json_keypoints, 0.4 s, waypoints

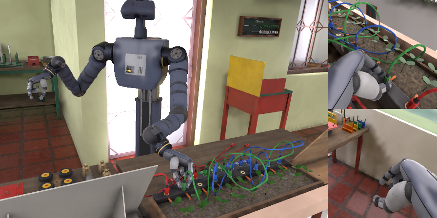R 418 -414 215, 36 16 -92, 74 -65 17, 15, tips 15 25 124, 15 68 126, 6 43 74, -10 40 66, -21 39 59. L 697 424 82, 68 29 -68, 31 -95 -9, 1, tips 20 -36 124, 16 -57 126, 7 -45 63, -10 -43 56, -22 -42 51. Base. Camera 1451 557 611, -91 -26 -32, -29 96 4
{"right": {"points": [374.3, -433.9, 324.9, 404.4, -402.8, 211.6, 430.6, -425.8, 217.8], "thumb": [15.3, 25.4, 124.3], "index": [15.4, 68.3, 125.7], "middle": [6.4, 43.3, 74.0], "ring": [-10.1, 40.5, 65.7], "little": [-21.1, 39.4, 59.1]}, "left": {"points": [615.4, 389.5, 163.7, 699.9, 414.1, 81.6, 693.4, 433.7, 83.4], "thumb": [19.6, -35.6, 123.9], "index": [16.3, -57.4, 125.6], "middle": [6.8, -45.2, 62.8], "ring": [-9.9, -43.3, 55.8], "little": [-22.0, -42.0, 50.8]}, "base": [0.0, 0.0, 0.000]}

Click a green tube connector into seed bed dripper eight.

{"right": {"points": [376.4, -432.9, 324.4, 406.4, -402.1, 211.0, 432.3, -424.8, 217.1], "thumb": [14.9, 25.4, 124.0], "index": [15.3, 68.0, 125.6], "middle": [6.4, 43.4, 74.1], "ring": [-9.8, 40.8, 65.0], "little": [-20.7, 39.5, 59.2]}, "left": {"points": [615.7, 387.8, 149.9, 698.5, 413.9, 66.4, 692.2, 432.8, 68.5], "thumb": [19.0, -65.1, 109.9], "index": [21.9, -26.3, 109.6], "middle": [6.7, -45.3, 62.8], "ring": [-10.0, -43.5, 55.8], "little": [-21.7, -42.0, 50.7]}, "base": [0.0, 0.1, 0.000]}
